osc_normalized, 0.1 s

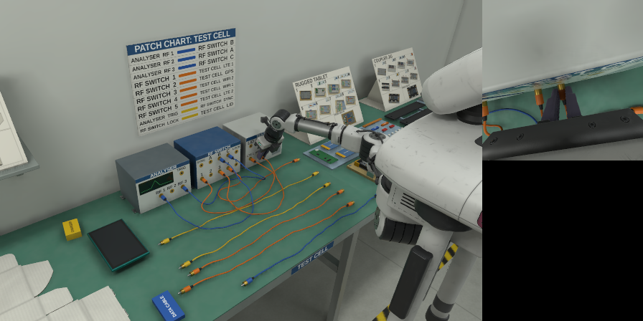R 938 -173 853, 43 0 -90, 1 -100 0, 13. Base. Camera -65 755 1666, 66 -54 -52, -62 -78 2

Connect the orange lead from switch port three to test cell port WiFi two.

[0.000, 0.000, 0.000, 0.000, 0.000, 0.000, 0.50, 0.000, 0.000, 0.000]
